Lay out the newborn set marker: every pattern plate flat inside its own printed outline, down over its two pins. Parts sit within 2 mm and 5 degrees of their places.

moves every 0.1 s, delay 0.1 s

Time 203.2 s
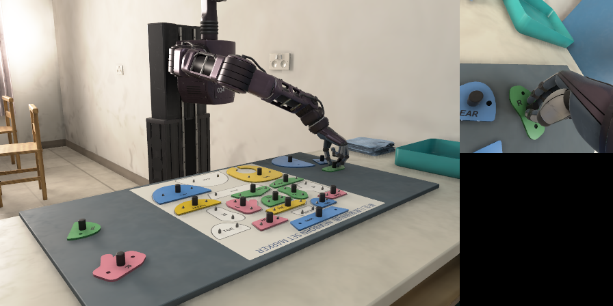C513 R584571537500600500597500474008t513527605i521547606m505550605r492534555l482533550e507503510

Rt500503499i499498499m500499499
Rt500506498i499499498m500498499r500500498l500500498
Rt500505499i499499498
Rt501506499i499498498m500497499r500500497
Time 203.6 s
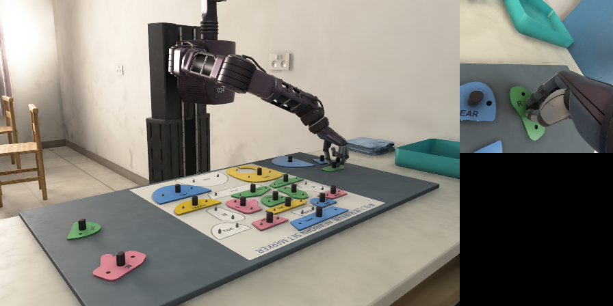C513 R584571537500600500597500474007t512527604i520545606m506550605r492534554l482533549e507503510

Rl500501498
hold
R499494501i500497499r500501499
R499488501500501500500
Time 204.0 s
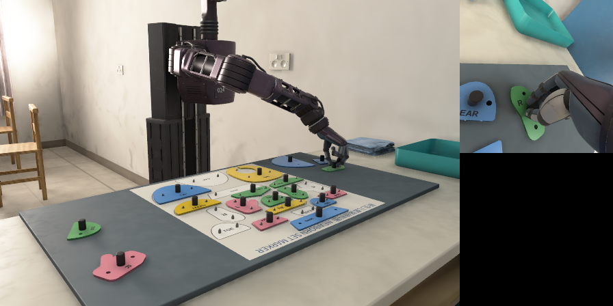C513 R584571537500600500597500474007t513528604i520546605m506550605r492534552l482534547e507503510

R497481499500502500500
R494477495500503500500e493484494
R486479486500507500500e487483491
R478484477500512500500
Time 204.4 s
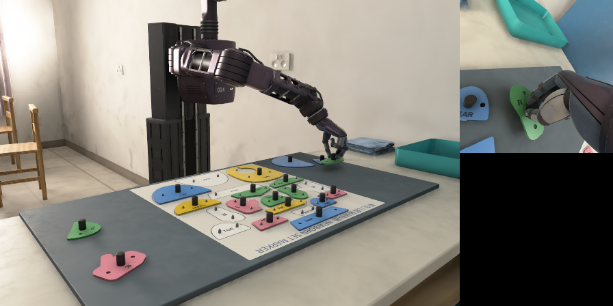C513 R582563535500600500595500470007t513528604i520545605m506550605r492535551l482534547e505499509

R470491468500516500500
R465495462500519500500
R463497460500520501500e464497485
R463499460500520501500t500505499m499496499r500500499e466496488
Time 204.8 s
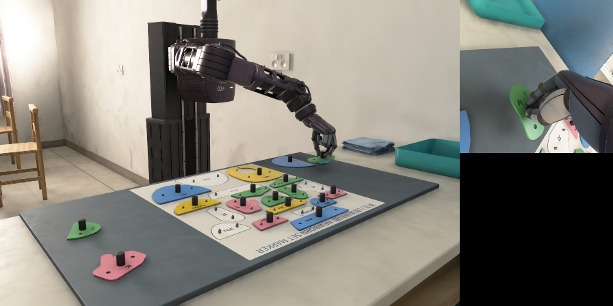C513 R567560519500600500584500445007t513528604i520545605m506550605r492535551l482534547e490495501

R462499460500520500500l501500499e465498490
R462499460500520500500e462499491
R462499459499520501500t500506498e466501494
R463499460499520501500e468500496
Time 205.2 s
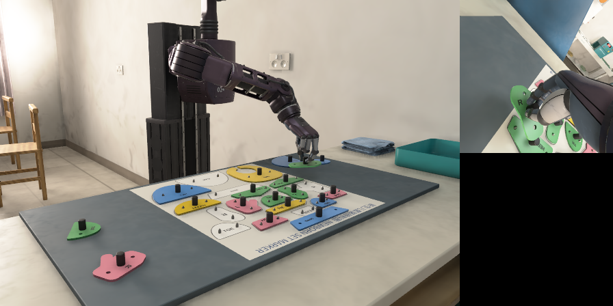C513 R553559504500600501567500426006t513528605i520545605m505549605r492534551l482534546e478495498

R463500460500520500500e467499497
R462500460500520500500e469500499
R462499459499520501500
R463499459499520501500
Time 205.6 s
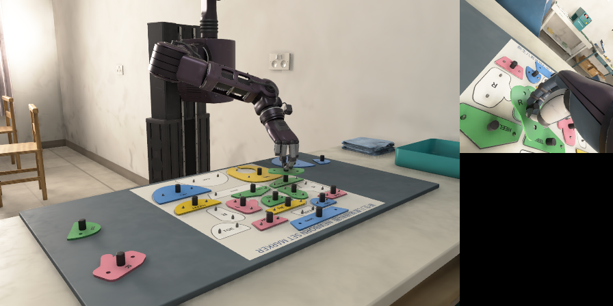C513 R537559486500600500542500409006t513528604i520545605m505549605r492534551l482534546e464495497

R463500460500520500500
R462499460500520500500
R462499460499520500500e481498502
R463500459499520501500e486497502
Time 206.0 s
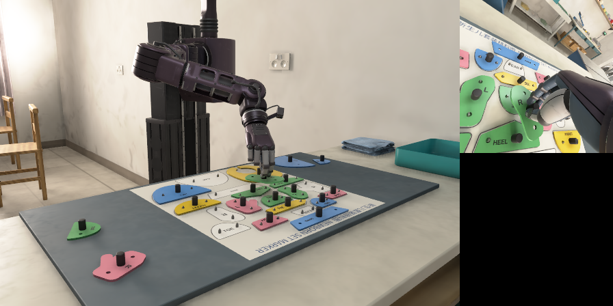C513 R519560467500600500511500401006t513528604i520545605m505549605r492534551l482534546e451495498

R464500460500520501500
R465502461500519500500
R468506466499517500500
R474510473499514500500
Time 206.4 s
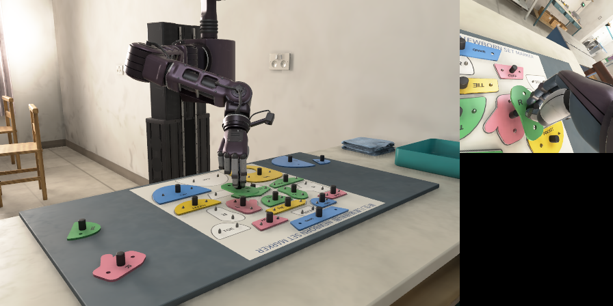C513 R504561450500600501484501401006t513528604i520545605m505549605r492534551l482534546e448495498

R484515483499509500500
R492518491499505501500
R497512497
hold
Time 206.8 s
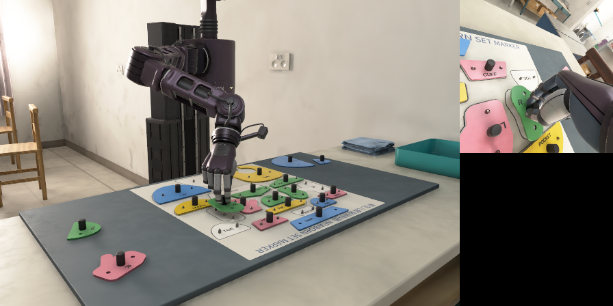C513 R499567445499600500475500403006t513528604i520545605m505549605r492534551l482534546e449497498

hold
hold
R501500501499497502500
R501502500499494503500t499506499m500496498
R501504500499495503500
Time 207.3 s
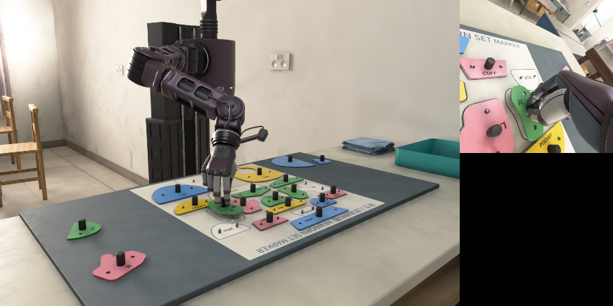C513 R499568445497600499477499403006t513528604i520545605m505549605r492534551l482534546e450498498

R500506501
R501507501
R501506501
hold
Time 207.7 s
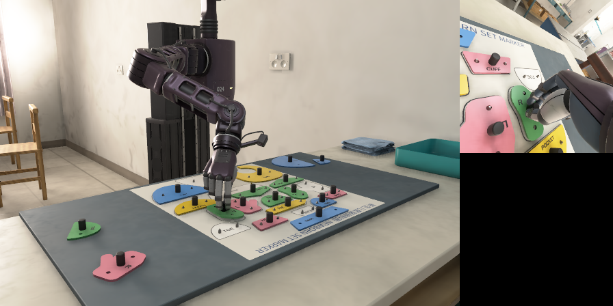C513 R499570444495600499480498402006t512528605i520545605m505549605r492534551l482534546e451499498

hold
R500500501
hold
Rt500504499i499499500m500497499
R500499501t500501500i500499500m500499500
Rt500499500i500501500m500501500
Rt500497500i500503500m500503500
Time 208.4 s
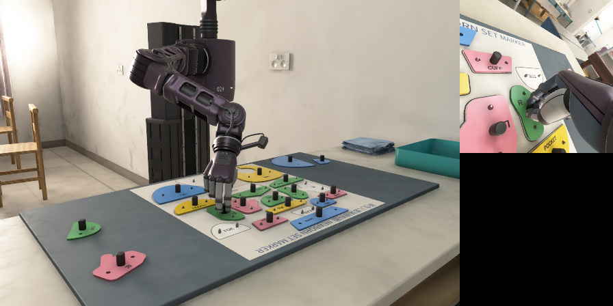C513 R499571444496600499480498402007t512528605i520545605m505550606r492534551l482534546e451499498

Rt500495500i500505500m500505500
Rt500493500i500511500m500508500r500500502l500500501
R500497501t500496500m500504500r500499502l500499502
R500487502i500506500r500499503l500499502
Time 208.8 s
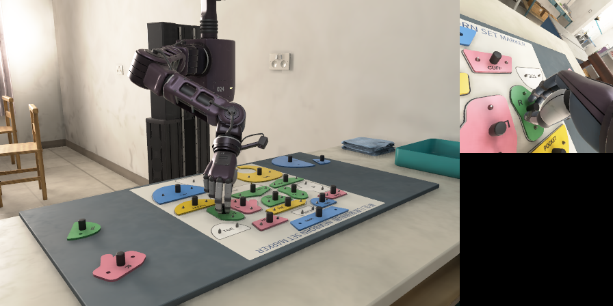C513 R499571444496600499480498402020t512522605i520553605m505556606r492534551l482534546e451499498

R498477501l500499502e491489501
R490475498500502499500t500501500r500500502
R479480495500504499500l500500502
R467486491500507499500r500500501
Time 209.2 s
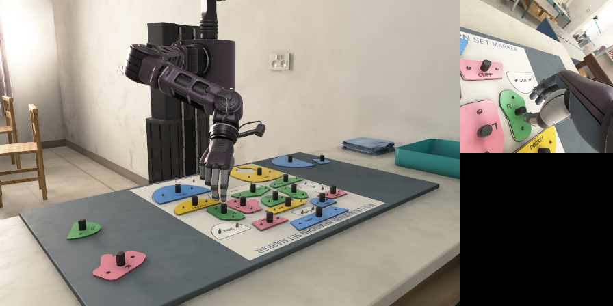C513 R497563444496600499478498402022t512522605i520557605m505557605r492533554l482532549e448496498

R457490488500509499500r500500501
R451494486500510499500
R450496486500510499500
R451498486500510500500
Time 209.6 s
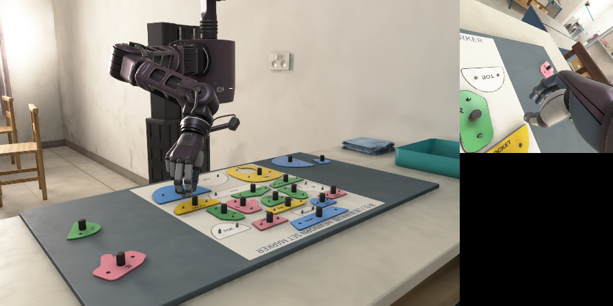C513 R476559437498600499464499407022t512522605i520557605m505557605r492533555l482533550e435495502

R451500486500510500500
R451500486500510499500
R450499486499510499500
R451499486499510499500
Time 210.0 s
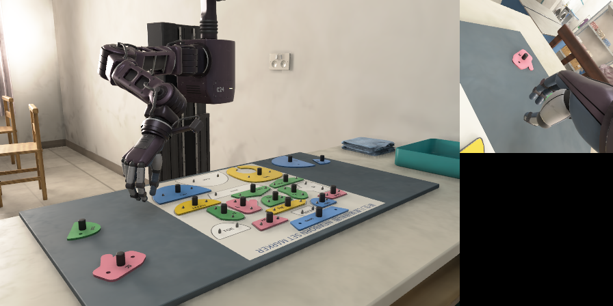C513 R458559432499600500453499412022t512522605i520557605m505557605r492533555l482533550e429496505

R452500487500510500500
R455503487500510500500
R459506488500509500500
R470508492500506500500
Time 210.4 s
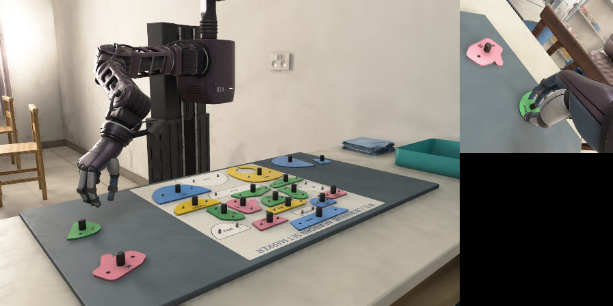C513 R436561425500600500439500420022t512522605i520557605m505557605r492533555l482533550e427496506

R481508495500504500500
R492505498
hold
hold
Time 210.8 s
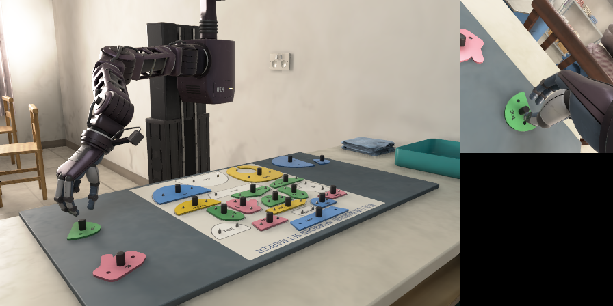C513 R430563424500600500437500423022t512522605i520557605m505557605r492533555l482533550e429497505

hold
hold
R500507501
R500515500t500507500i500495500m500495500
R501516500
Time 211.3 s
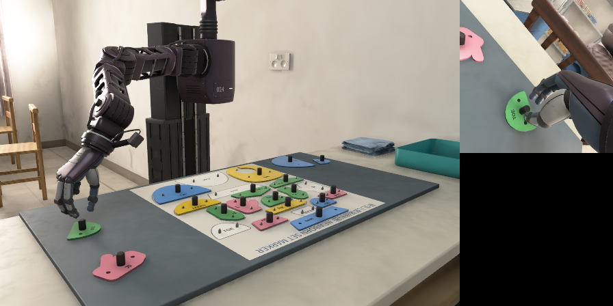C513 R430565424500600500437500423021t512522605i520556605m505556605r492533555l482533550e429497505

R501512501t500507500i500495500m500494500
R501508502499500500500t500506500i500495500m500494500
R501504501t500503500i500495500m500497500
R501501501t500501499i500494500m500500499
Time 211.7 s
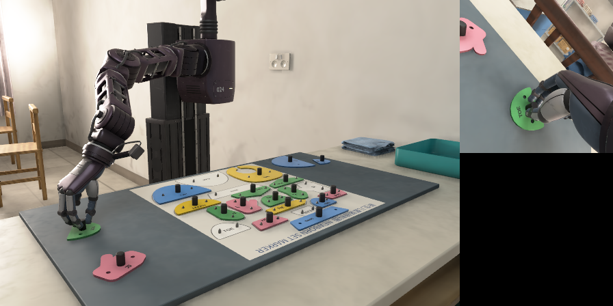C513 R430570424500600499437500423008t512529605i520550606m505550606r492533555l482533550e432499504

Rt500506498i499499499m500497498
Rt501510497i499499499m500495498r500501498l500500499
Rt501509498m500496499r500500498l500500498
Rt501507498i499498499r500500497
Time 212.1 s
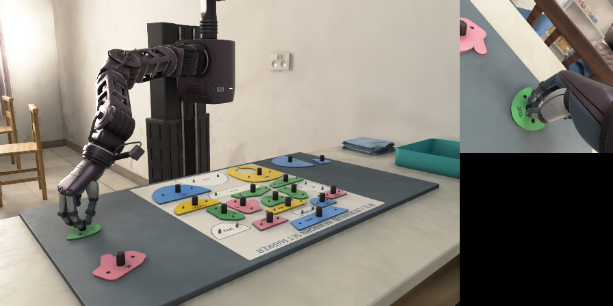C513 R430571423500600499437500423007t512530605i520549605m505550605r492534554l482533549e432499504

Ri499497499l501501498
hold
hold
R501494501r499501499l500500499
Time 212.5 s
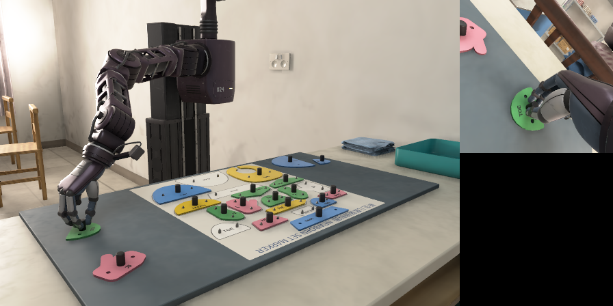C513 R430571423500600499437500423007t513530605i520549605m505550606r492534552l483534547e432499504

R501488502
R502481503500497500500
R504476504500493500500
R506478506500488500500
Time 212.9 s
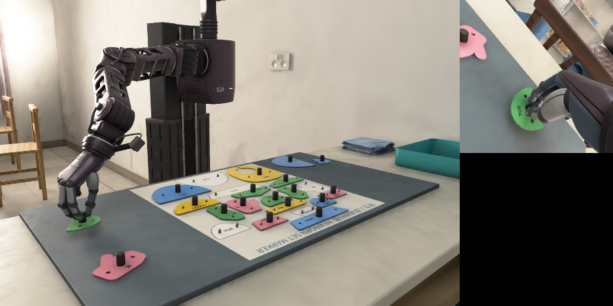C513 R431564424500600499440500420007t513530605i520549605m505550606r491535551l482533546e427497506

R509484508500484500500
R510490509500482500500
R510495509500481500500
R510498508500481500500
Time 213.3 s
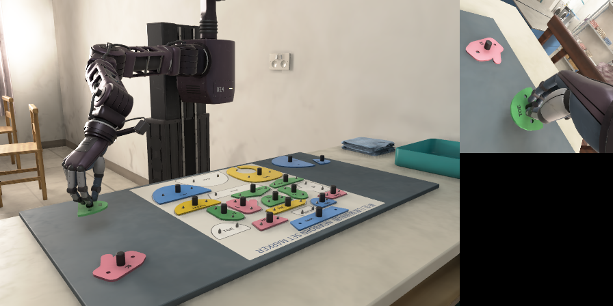C513 R434559427500600500459500409007t513530605i520549605m505550606r491535551l482533546e422495509

R510499509500481500500
R511499509500481500500t499506498
R511499509500481500500
R511500508500482499500
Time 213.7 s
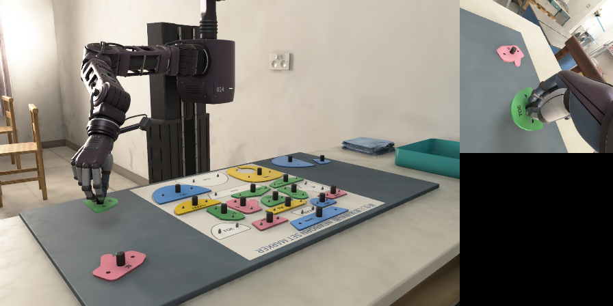C513 R439559430499600499489499401007t512530605i520549605m505550606r491535551l482533546e416494513

R510500508500482499500
R510499508500481500500
R510499509500481500500
R511499509500481500500
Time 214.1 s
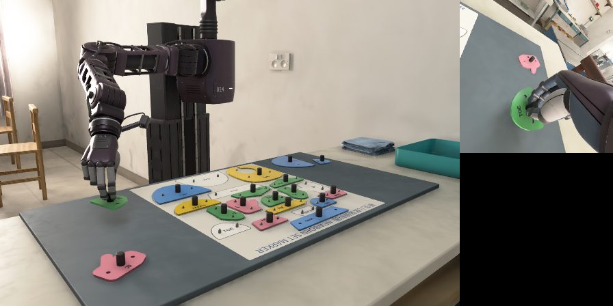C513 R442559433500600499513499401007t512530605i520549605m505550606r491535551l482533546e414494515

R511499508500481500500
R511499508500481500500
R510500509500481500500
R510500509500481500500
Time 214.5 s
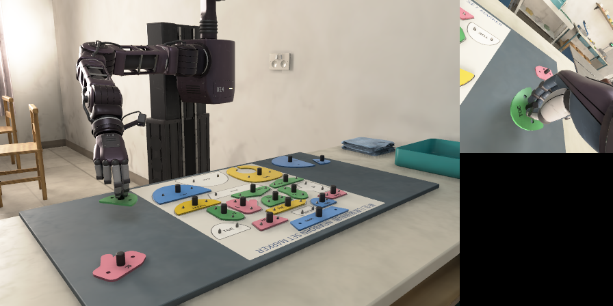C513 R446559436500600499539499408007t512530605i520549605m505550606r491535551l482533546e413494516

R511499509500481500500
R511499508500481500500
R511499509500481500500
R511499509500481500500
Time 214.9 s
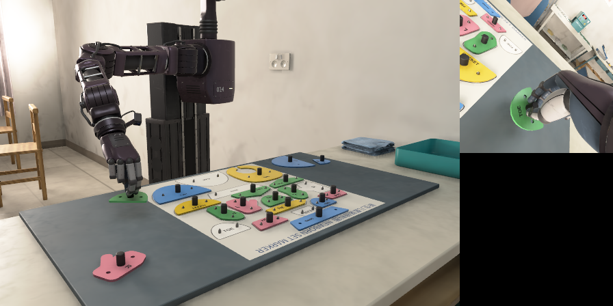C513 R451559440501600500565499424007t512530605i520549605m505550606r491535551l482533546e413495516

R510499508500482500500
R508499507500485500500
R507499505500488501500
R505500504500493501500
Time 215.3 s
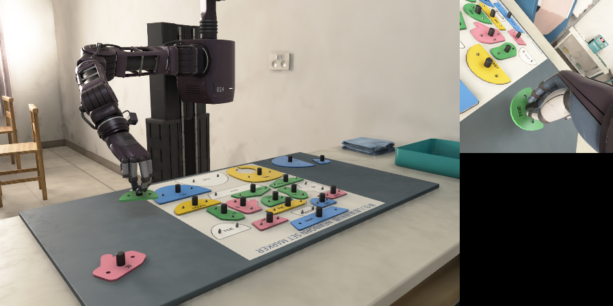C513 R454559442500600500580499441007t512530605i520549605m505550606r491535551l482533546e414495514

hold
hold
hold
B499498504
B496492514
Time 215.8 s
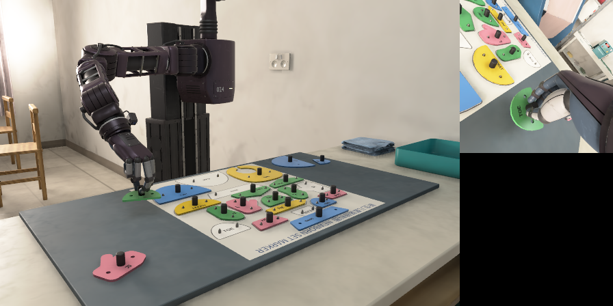C513 R455559442500600500582500442007t512530605i520549605m505550606r491535551l482533546e415495514

B491482529
B487472545
R498500499 B483465557
B481459566
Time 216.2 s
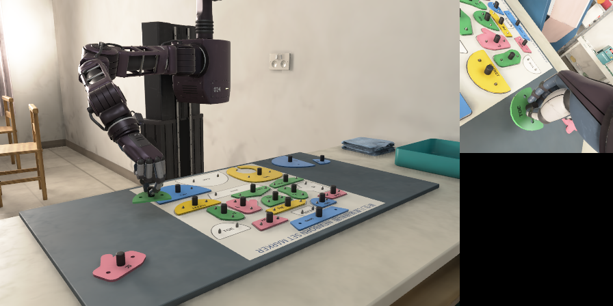C513 R462559438500600500586500449007t512530605i520549605m505550606r491535551l482533546e417495506

B480456570
B480455572
B481457569
B483461563
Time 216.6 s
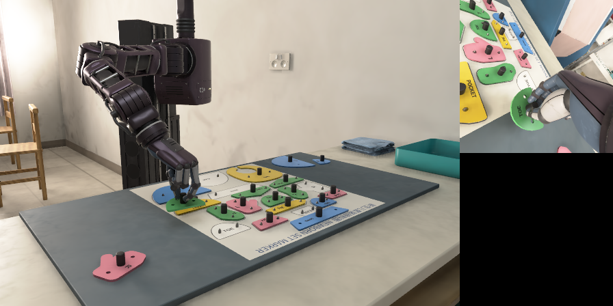C513 R484559428500600500595500470007t512530605i520549605m505550606r491535551l482533546e425495482

B485467554
B488475541
B492484527
hold
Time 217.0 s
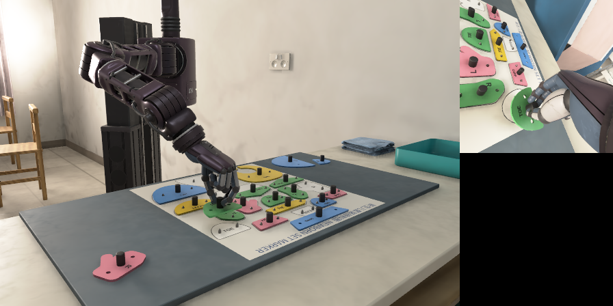C513 R499559424500600500599500484007t512530605i520549605m505550606r491535551l482533546e432495470

hold
hold
hold
hold
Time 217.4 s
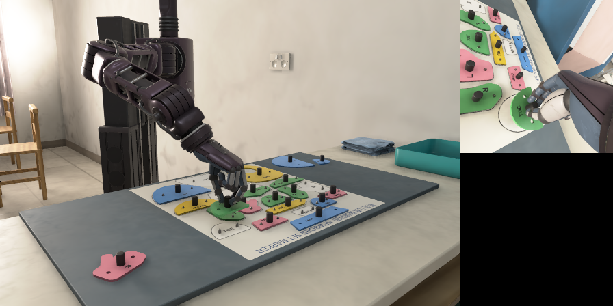C513 R501559424500600500599500485007t512530605i520549605m505550606r491535551l482533546e432495470

R500513501499502499500
R501524503499504499500
R501522503
R501514502
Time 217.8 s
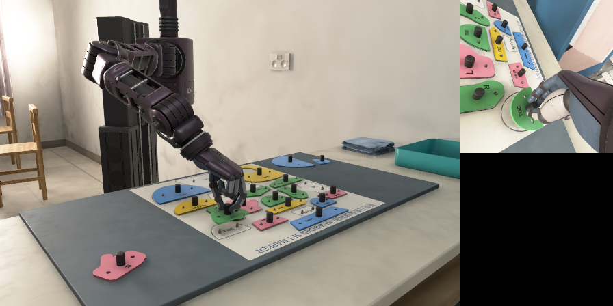C513 R501565424501600499598499482007t512530605i520549605m505550606r491535551l482533546e434496470

R501509502499501500500
R500507502
R500506502500500500500
R500506501
